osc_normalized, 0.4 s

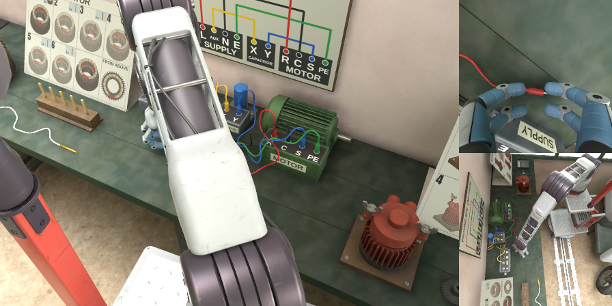R 696 408 29, 6 3 -100, -56 83 -1, 27, tips 19 -21 131, 18 21 131, -18 21 131, -18 -21 131. Base. Camera -11 -83 965, 59 26 -76, 37 -93 -2

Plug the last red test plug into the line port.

[0.022, -0.036, 0.054, -0.030, 0.023, 0.694, 0.58, 0.000, 0.000, 0.000, 0.000, 0.000, 0.000, 0.000, 0.000, 0.000, 0.000, 0.000, 0.000, 0.000, 0.000, 0.000]
